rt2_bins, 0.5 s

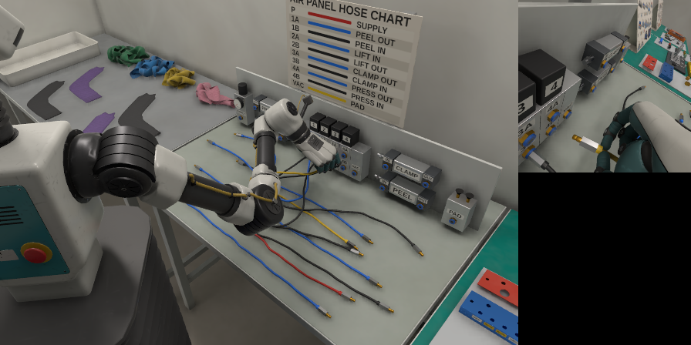R 390 -606 90, 19 -15 -97, -63 -78 0, 0, tips 18 37 106, 20 53 108, 7 46 63, -10 43 55, -22 42 51. Base. Camera -546 -407 854, 78 0 -63, -6 -100 -7

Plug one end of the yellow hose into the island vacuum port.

0 118 93 83 127 128 110 253 129 132 124 129 123 124 128 128 128 128 128 128 128 128 128 128 128 128
